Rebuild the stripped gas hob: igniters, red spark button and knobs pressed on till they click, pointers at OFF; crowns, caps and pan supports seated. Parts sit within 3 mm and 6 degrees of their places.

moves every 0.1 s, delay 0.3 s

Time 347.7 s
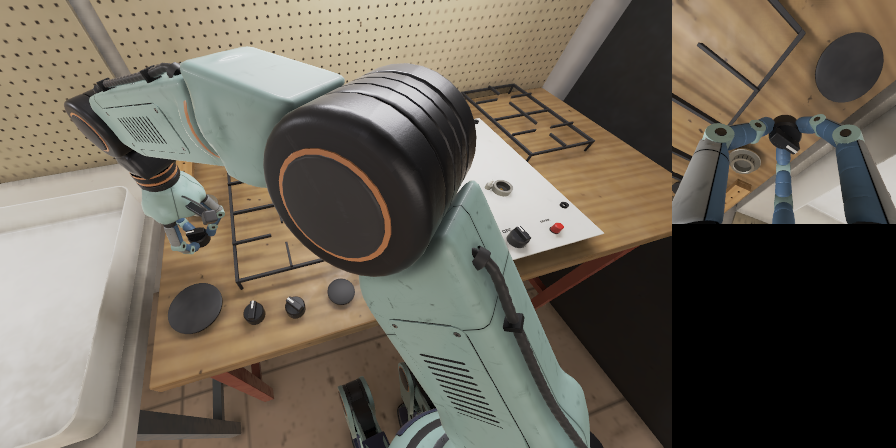C553 R442610325499600501408499462029t500479645i520512645m478512646e512528280 E483553

R554498499500517499500
R554498499500518499500
R554498500500518500500
R554498500500518500500
R554498499500518499500
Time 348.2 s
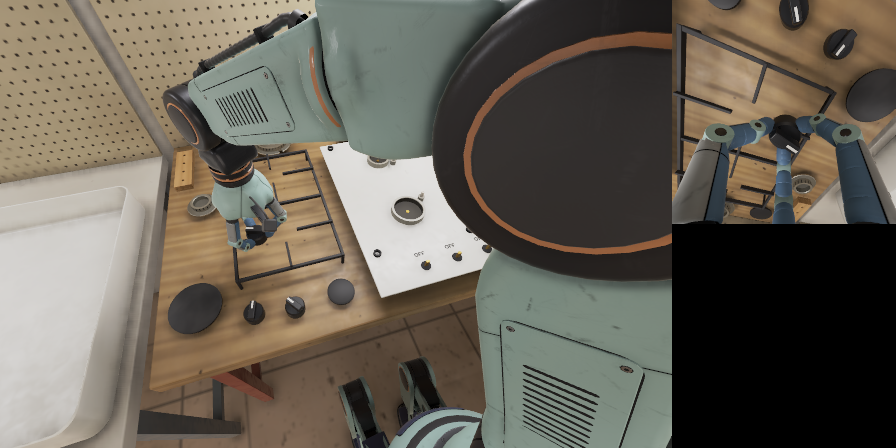C553 R472609325499600500400499494029t500479645i520512645m479512646e532516273 E483553

R553498499499518499500
R554498500499517499500
R554498500500517499500
R553498499500518499500
R553497499500518499500
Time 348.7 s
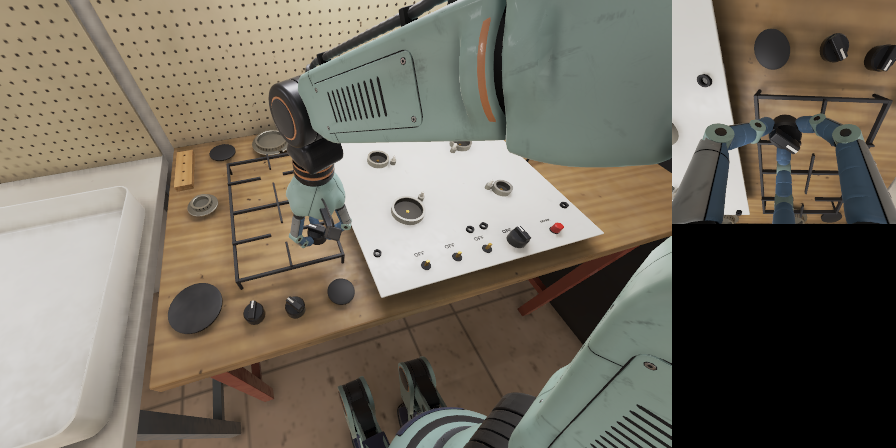C553 R502608325499600500404499528029t500479645i520512645m479512646e547510261 E483553

R553497500500517499500
R554498501500517499500
R554498500500518499500
R554498500500518499500
R554498501500518499500
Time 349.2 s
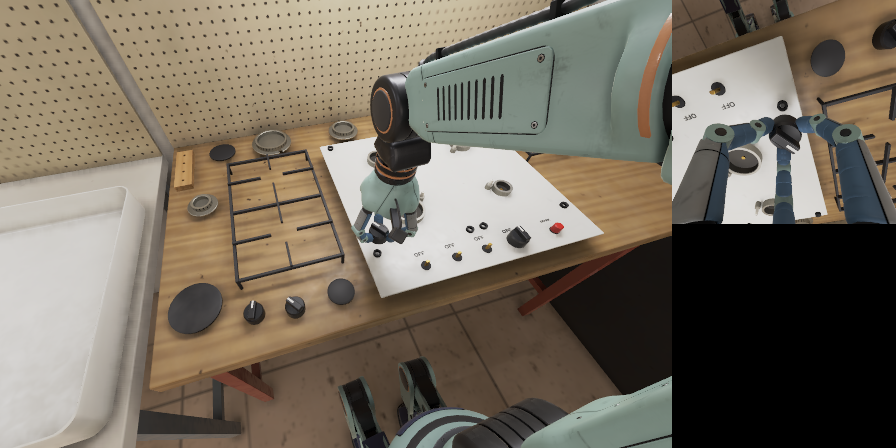C553 R528607325499600500416499555029t500479645i520512645m479512646e551508249 E483553

R554498501499518499500
R554498500499517498500
R554498500500517498500
R554498501500517499500t500531481m541479467
R548498501500516499500
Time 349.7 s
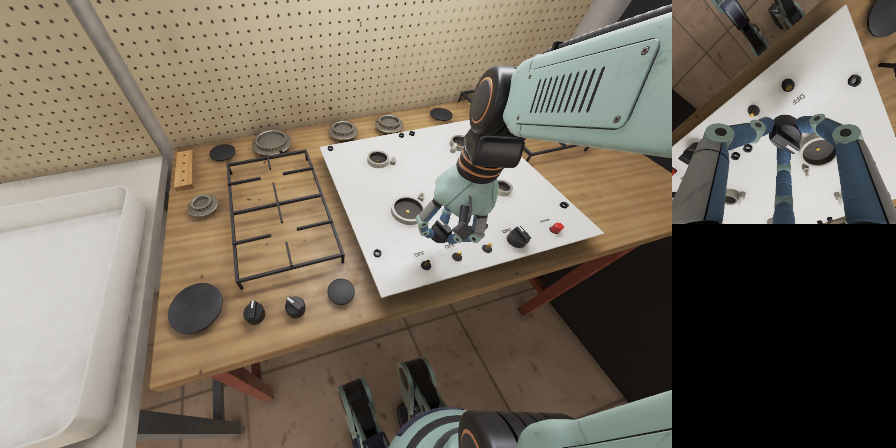C553 R560606325499600500442500581029t500479645i520512645m479512646e547508246 E483553

R537499501500512499500
R524499501500507499500
hold
R502500500
hold
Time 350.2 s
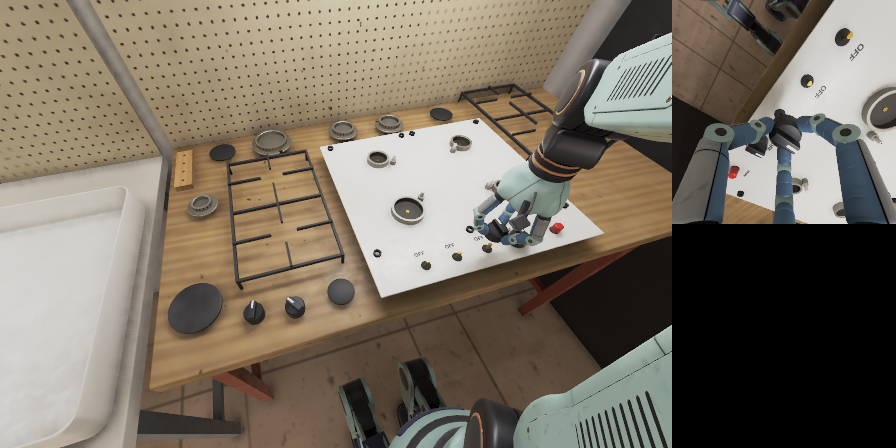C553 R579605325499600500461499592029t500479645i520512645m479512645e545508252 E483553

hold
R500510501500497499500
R500520500499495498500
R500521500499496499500
R500517500500497500500
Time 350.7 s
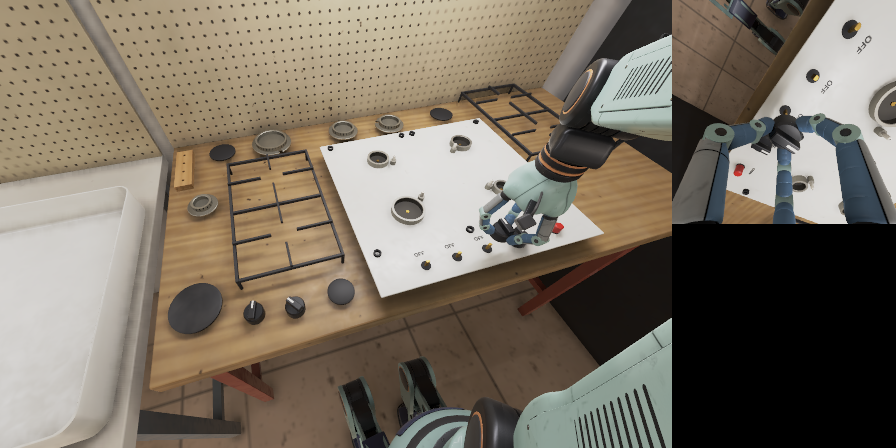C553 R580608325501600500459500591029t500479645i520512646m479512645e546509253 E483553

R500514500
R500510500
R500505500
hold
hold
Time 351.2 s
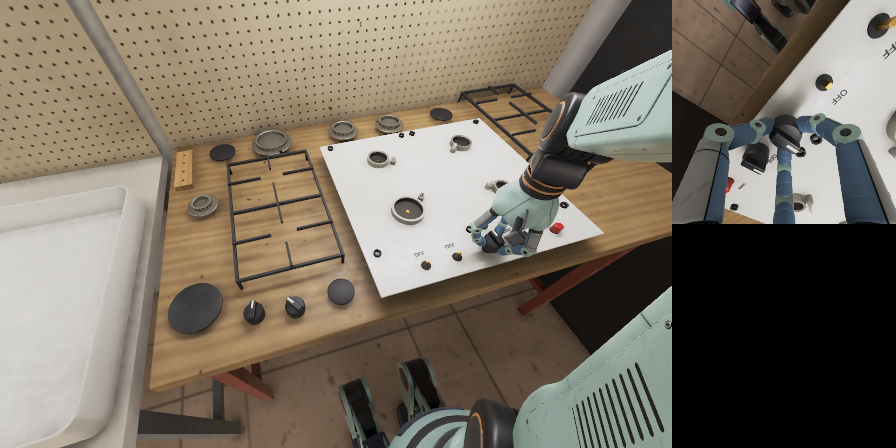C553 R580616325501600500455501589029t500479645i520512646m479513645e548509257 E483553

R500504499
R500508499
R500510499
R500510499
R500512499
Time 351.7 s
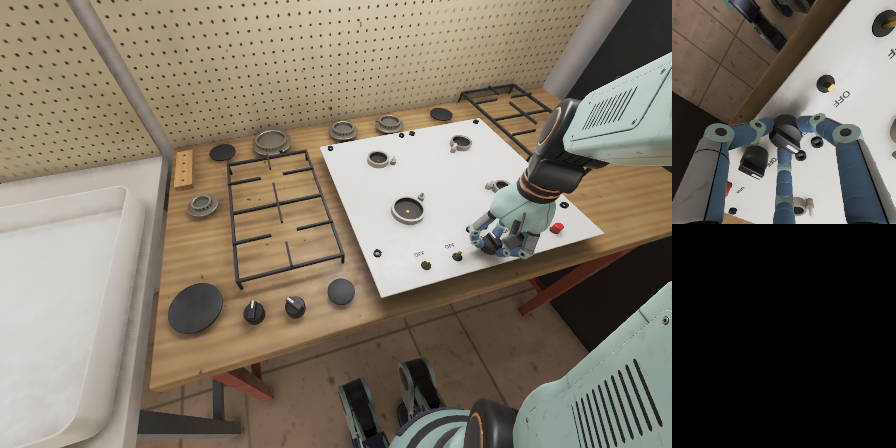C553 R580618325501600500455501589029t500479645i520512645m479513645e548509258 E483553

R500514499t500532480i461477468m539477469
R500507499
R500502499
R500501499
hold
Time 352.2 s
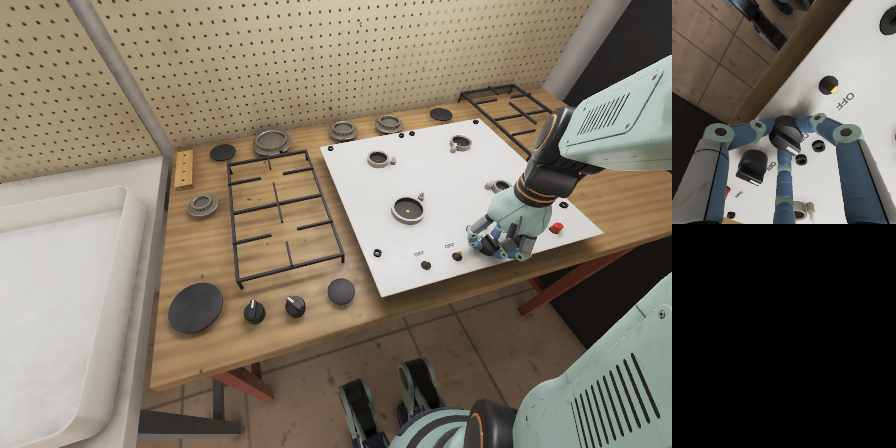C553 R580619326501600500455500589029t500480645i520512645m479513645e548509259 E483553

hold
Rt500517492i477486488m523487488
R500501499t500499500i499500500m501500500
R500500499t500498500i501501500m499501500
R500500499t500496500i503501500m497502500
R500499499t500489500i509504500m492504500
R499496500t500477501i520510500m481510500
R497488500t500480501i517509500
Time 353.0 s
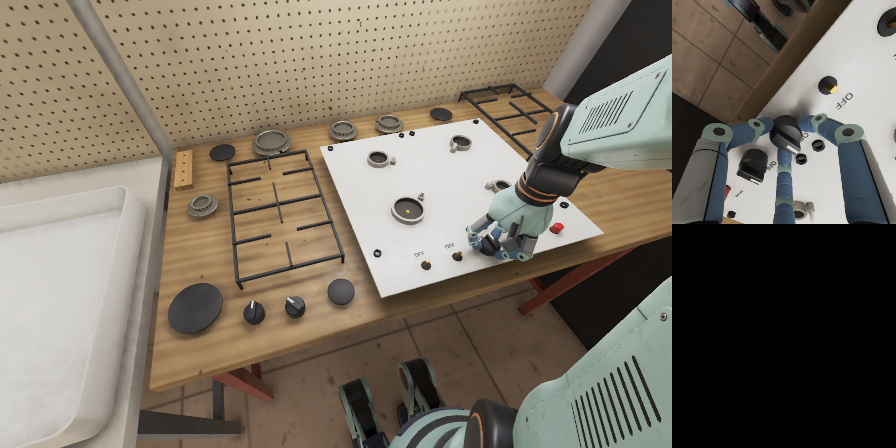C553 R580618325501600500455501589035t500477645i522514646m476515646e548509258 E483553

R492480500500501500500i511506500m490505500
R477478500i503502500
R462480500500502500500
R453486500
R450492499500502501500
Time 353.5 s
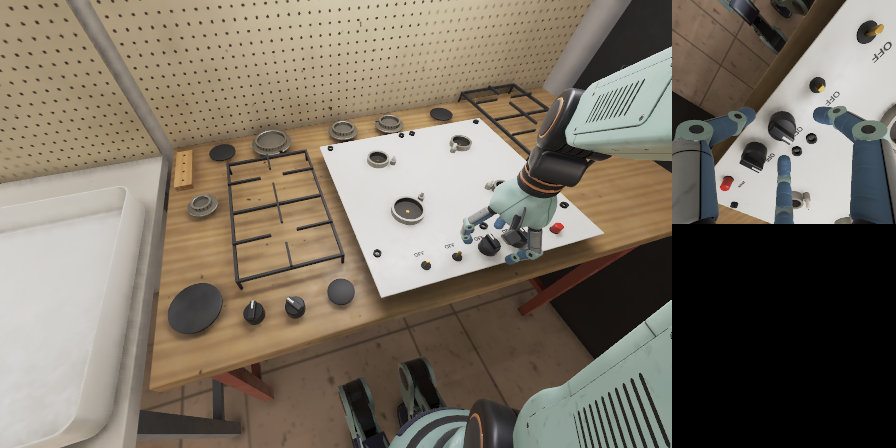C553 R575611325501600500456501590076t500455646i540523646m460523646e546509253 E483553

R449497498500502501500
R448499497500502501500
R448500495500502501500
R449500494500502501500
R449500492500502502500
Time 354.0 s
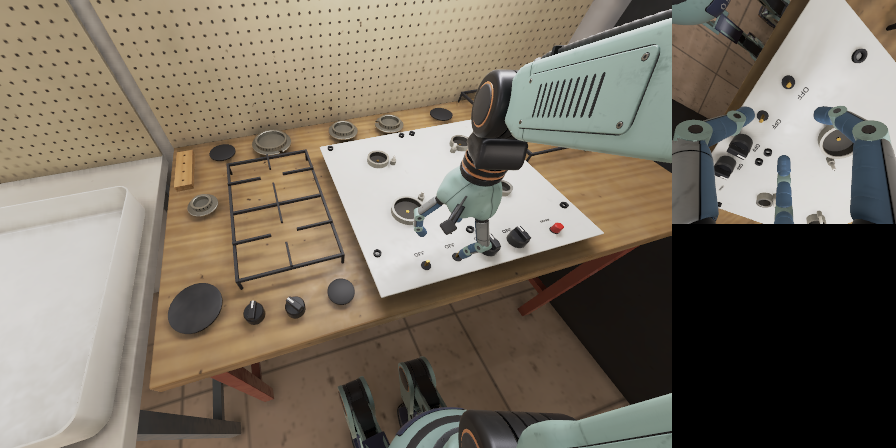C553 R548607324502600500460501592076t500454646i540523646m460523646e549507245 E483553

R448501491500502502500
R449501489
R450500488499502501500
R450500485499502501500
R450501483500502501500
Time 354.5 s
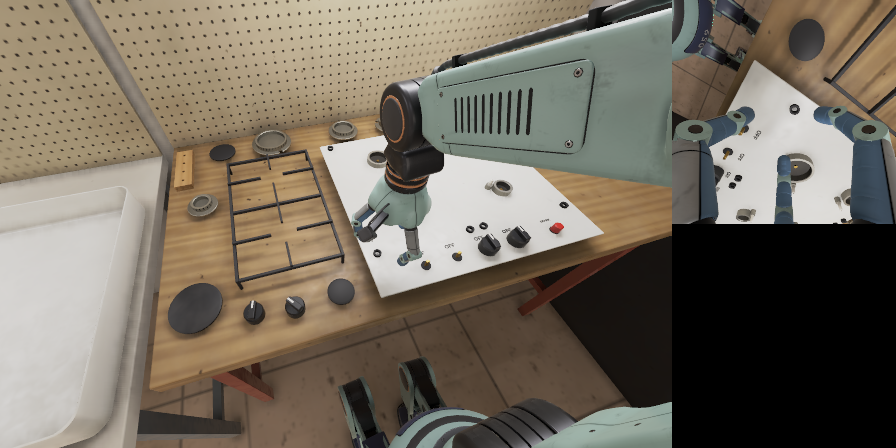C553 R521607319502600501463500593076t500454646i540523646m460523646e554507247 E483553

R451501482500502502500
R452501480499502502500
R452501479499502501500
R453502478
R453505477500502501500
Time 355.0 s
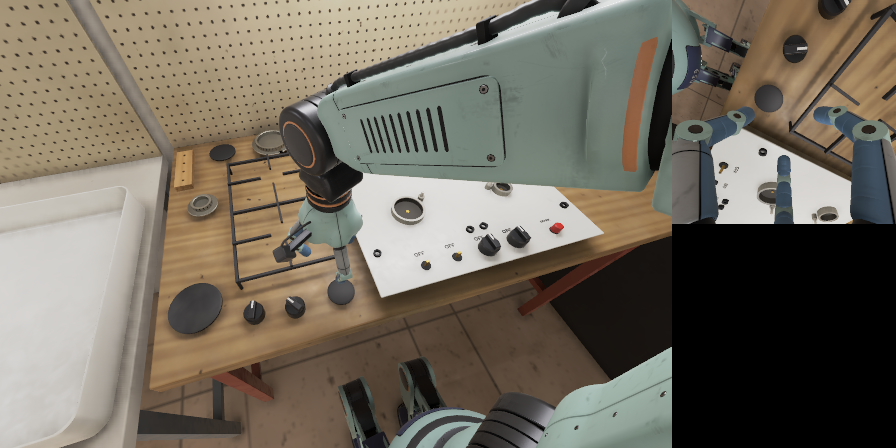C553 R494606310501600500467500594076t500454646i540523646m460523646e552508255 E483553

R455509477
R459517477499502501500
R464524480499502501500
R476526487
R488524493500501501500
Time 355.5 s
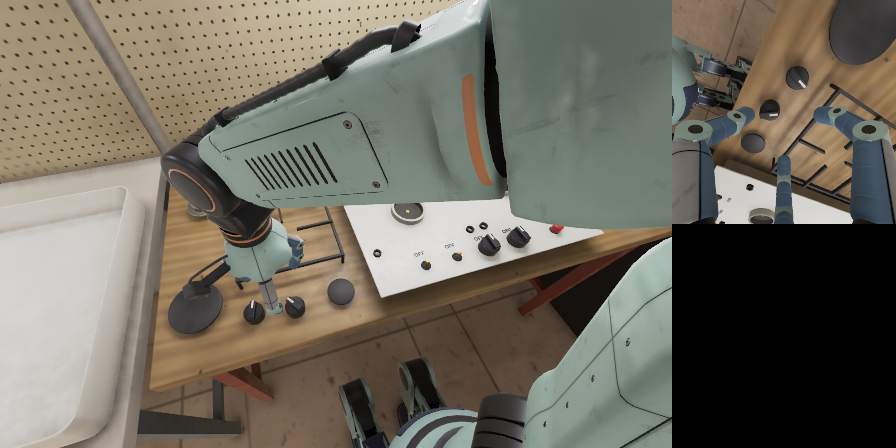C553 R470610297501600500470500595076t500454646i540523646m460523646e541511263 E483553

R496515497
hold
hold
hold
R499510502t500512500i490494500m510494500
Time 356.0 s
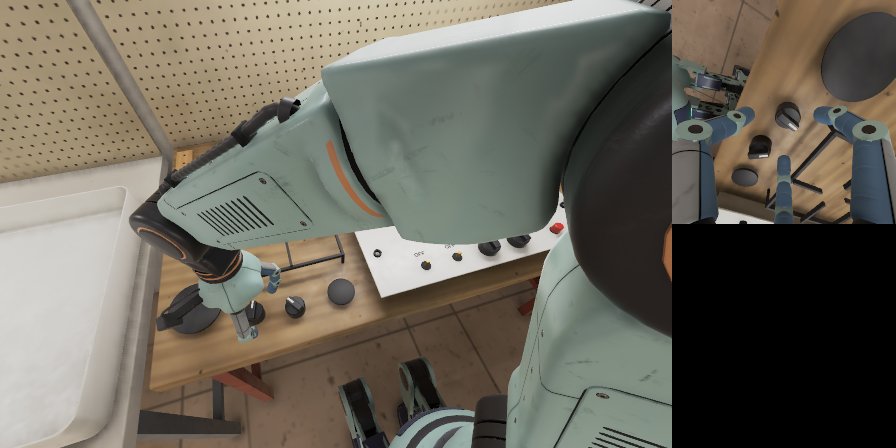C553 R463620293500600500472500596076t500454646i540523646m460523646e533513266 E483553

R497520503
R497522502t500512500i490494500m510494500
R499517501t500511500i490494500m510494500
R500511500t500511500i490494500m510495500
R500507500t500511500i490494500m510495500
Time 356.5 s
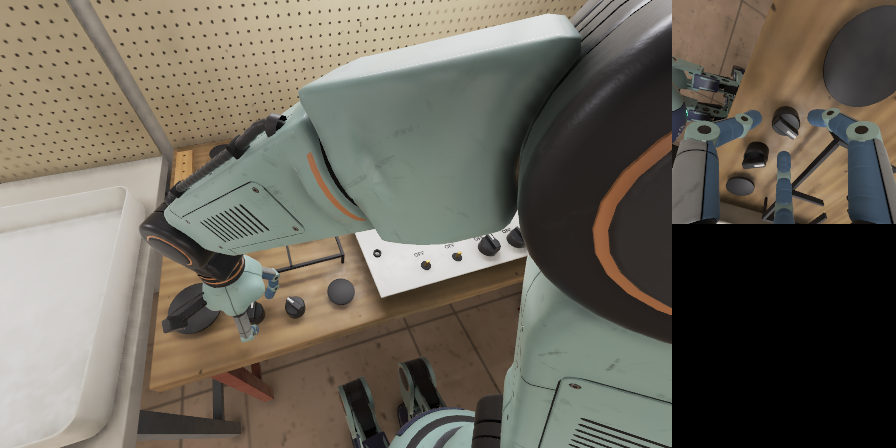C553 R462626294500600500472500596055t500466646i531518646m469518646e530515267 E483553

Rt500504500i491495500m509495500
Rt500502500i499499500m501499500
Rt500513494i484491492m516491492
Rt500526486i469482479m531483479
R500500500t500535478i459477465m540477466
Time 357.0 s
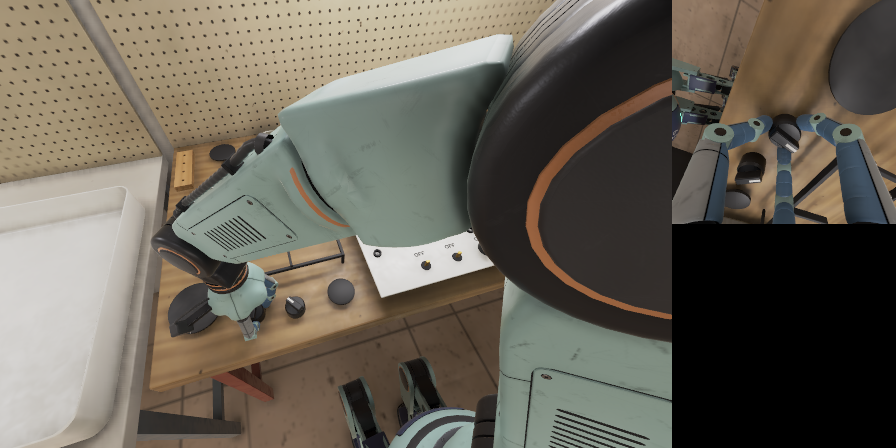C553 R462630294500600500472500596031t500477646i521512646m479512646e528516268 E483553

R500493500t500533479i460477466
R501485501m539477468
R506475502500499500500i461477467
R514467504500498500500
R526467508500497500500
R536471512500496500500
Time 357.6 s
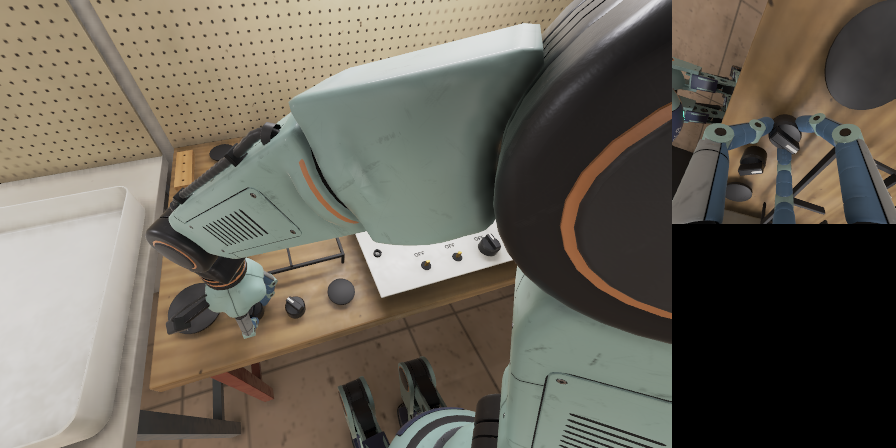C553 R463623294500600500471500596029t500479645i520512646m480512645e532514267 E483553

R544479514500496500500
R548486514500496499500
R549492514500496499500
R550496514500496499500
R552497514500496499500
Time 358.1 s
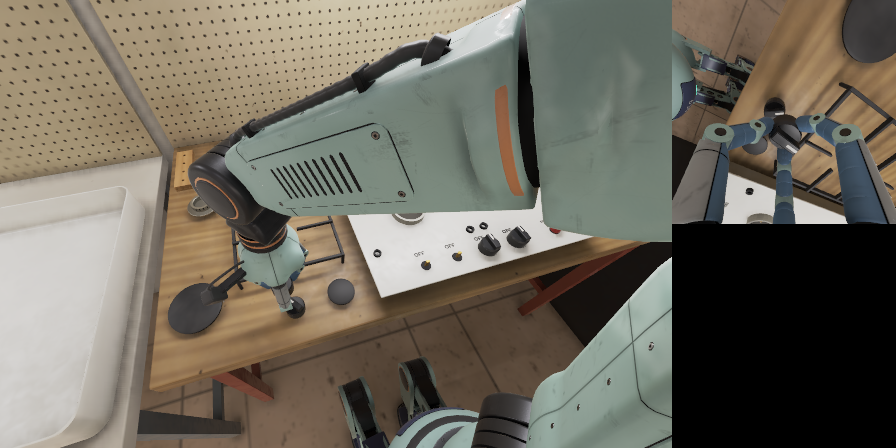C553 R483610301499600500465500594029t500479645i520512646m480512645e550509258 E483553

R552497513500496499500
R552497512500496499500
R551497511500496499500
R552497511500496499500
R552497511501496499500
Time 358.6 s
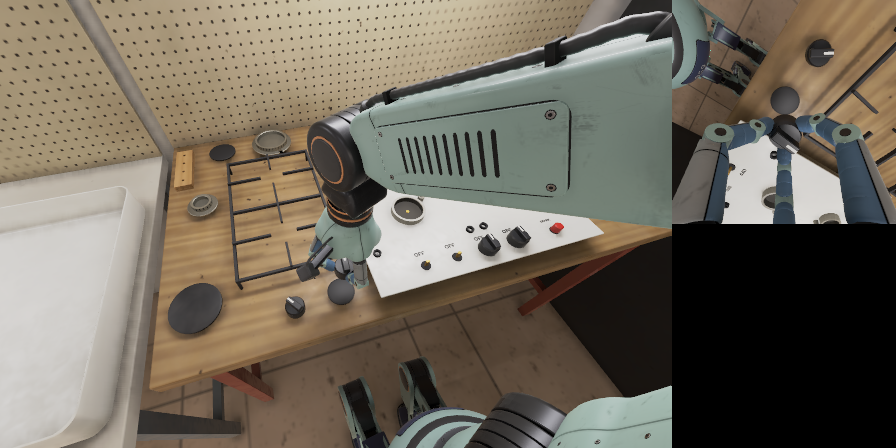C553 R511607308499600500457500590029t500479645i520512646m480512645e558507245 E483553

R551497510501497499500
R549497509500497498500
R541498507500497498500
R530499506
R516499503500499499500
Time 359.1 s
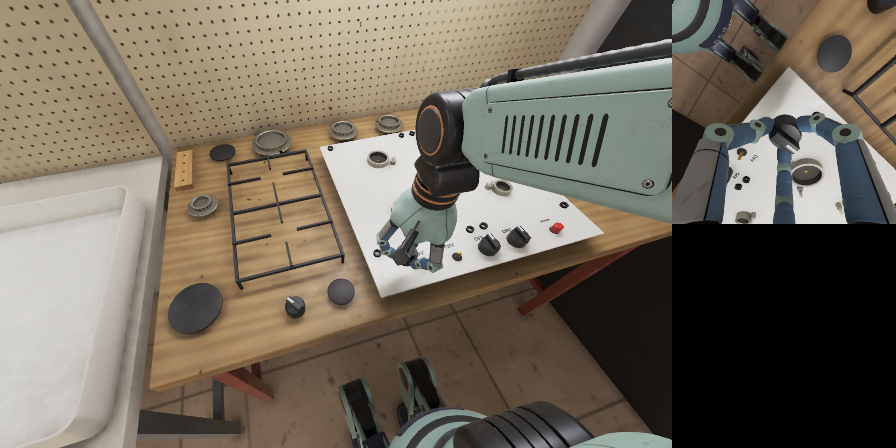C553 R538606314499600500451500587029t500479645i520512646m480512645e552507235 E483553

hold
hold
hold
R500511501501500499500
R500520501
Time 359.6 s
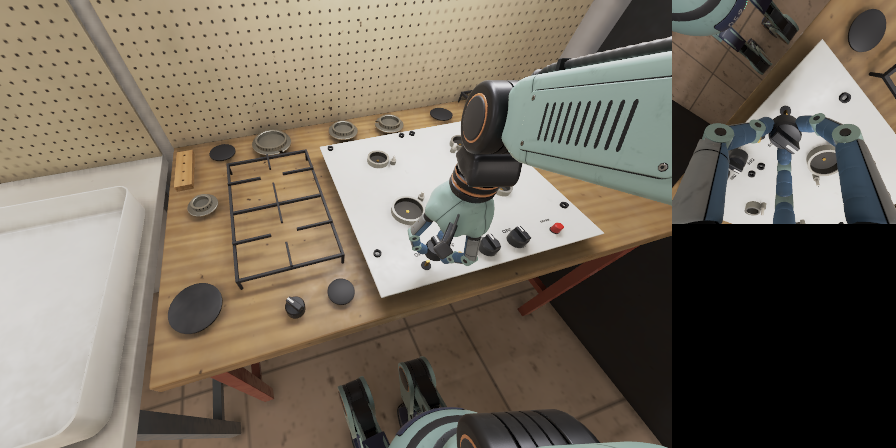C553 R546605315500600500449500586029t500479645i520512646m480512645e549507235 E483553

R500521500501500500500
R500518500
R500514500501500500500
R500510500
R500505499
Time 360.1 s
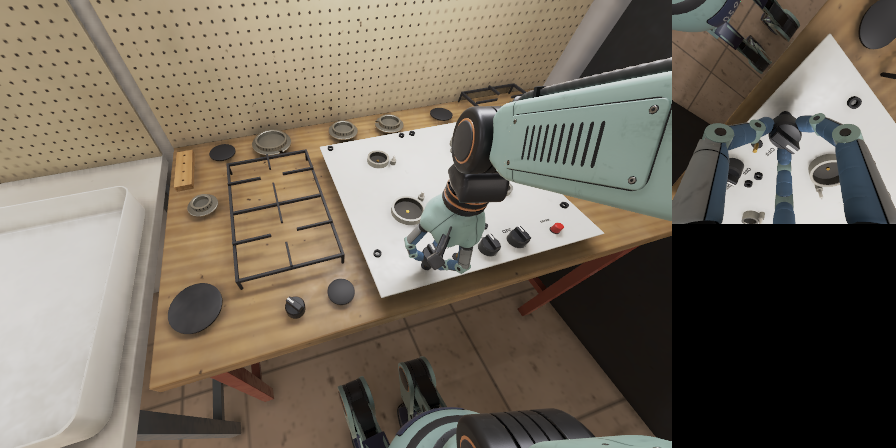C553 R546614315500600501449499586029t500479645i520512646m480512645e549507239 E483553

hold
hold
R500504500
R500508500t500531481i460477466
R500510500
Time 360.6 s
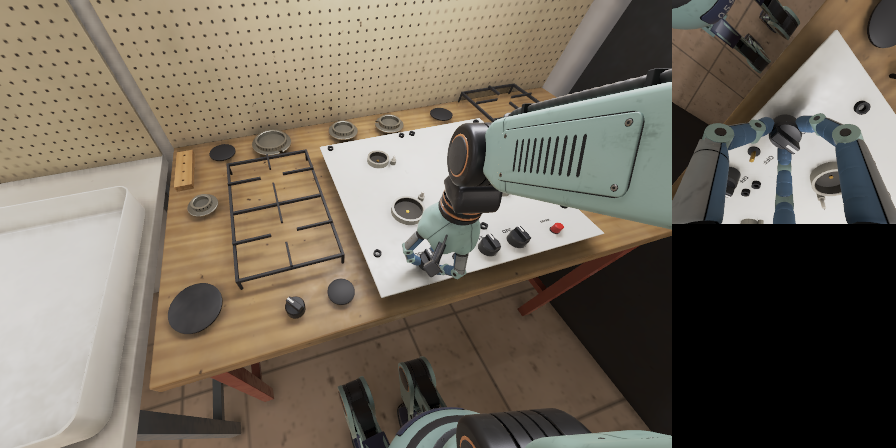C553 R546616315500600502449499586029t500479645i520512646m480513645e549507240 E483553

R500510500
R500512500
R500513500t500532480i462477468
R500507500
R501502500
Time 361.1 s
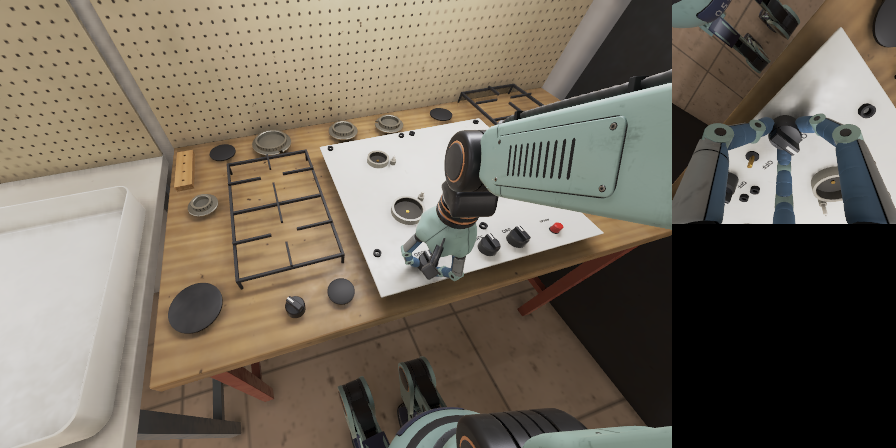C553 R546619316500600502449498586029t500479645i520512645m479512645e549507243 E483553

R500501500
hold
hold
R500501500t500517492i478487488m522487488
Rt500499500i499500500m501500500
R500500500t500498500i501501500m499501500
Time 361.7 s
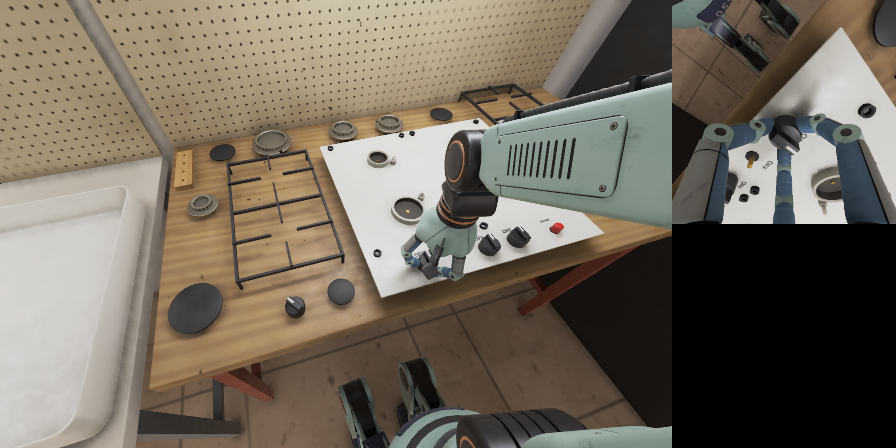C553 R546619315500600502449499586031t500478645i520513645m479513646e549507242 E483553

Rt500496500i503502500m497502500
R500499500t500489500i509505500m492505500
R500495500t500476500i520511500m481511500
R498487500t500480501i517509501m484509501
R492480499500498500500t500488501i511505501
R477478495500496500500m497501501
R463480493499494500500m499500500
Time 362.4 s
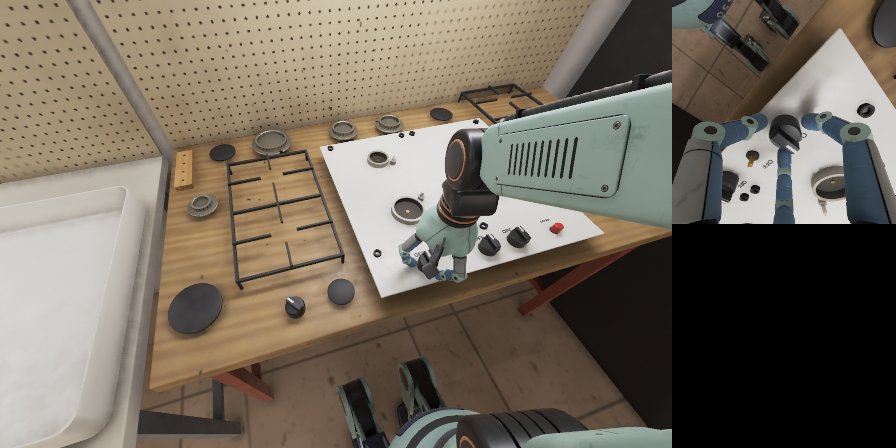C553 R546616315500600502449499586069t500457646i536522646m463522646e550507240 E483553

R454486491499493501500
R451493490499493501500
R449497488499493501500
R449499487499493501500
R449500486500493501500
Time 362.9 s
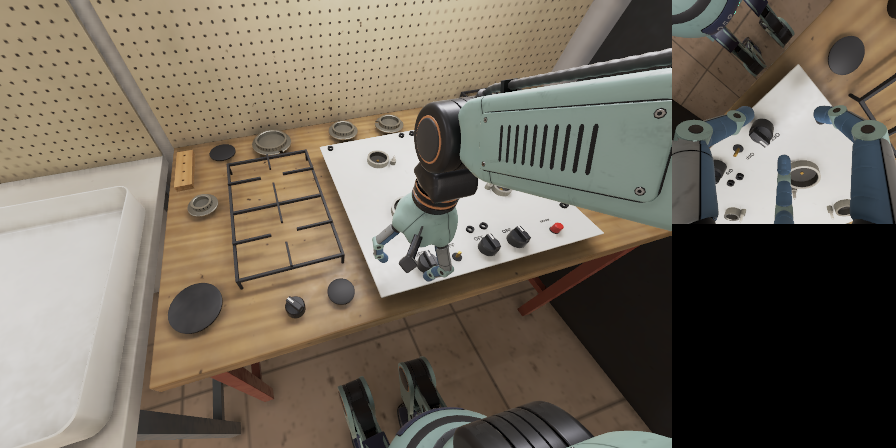C553 R529607312500600501442499581076t500454646i540523647m460523647e557507238 E483553

R450502485500493501500
R451505484499493501500
R452509483499493501500
R454516484499493501500
R460523486499493501500
